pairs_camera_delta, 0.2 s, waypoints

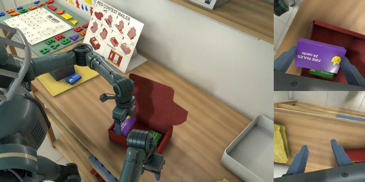R 44 283 914, 17 67 72, -89 -20 40, 50. L -51 135 1126, -1 72 69, 43 -62 65, 94. Base. Camera 997, 0 -72 -69

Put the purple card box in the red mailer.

R: position x=+0 y=+0 z=+0 rotation rx=+0.1 ry=+0.0 rz=+0.0 | L: position x=+42 y=+11 z=-2 rotation rx=+0.1 ry=+2.3 rz=+1.5 grip=-10 | base forward=+0 left=+0 turn_left=+0.0
